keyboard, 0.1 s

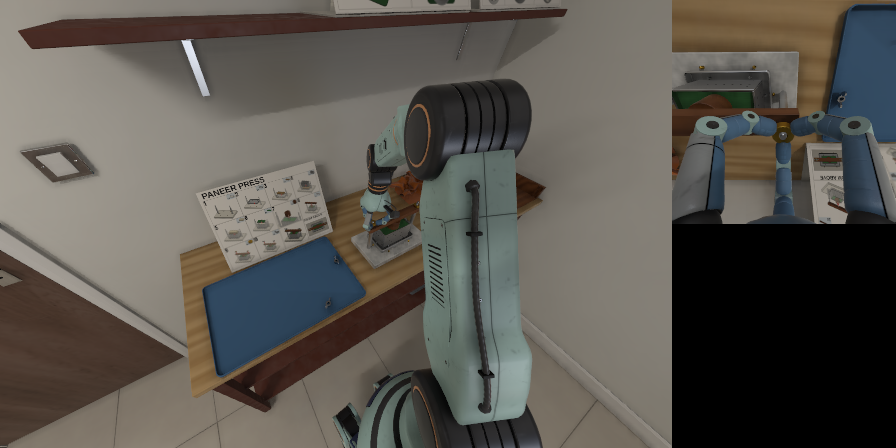R 126 556 543, 1 100 -2, -100 1 0, 18, tips 0 -18 132, 15 8 132, -15 8 132. Base. Camera 712, 0 71 70, 100 0 0

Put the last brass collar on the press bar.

> f3 x15
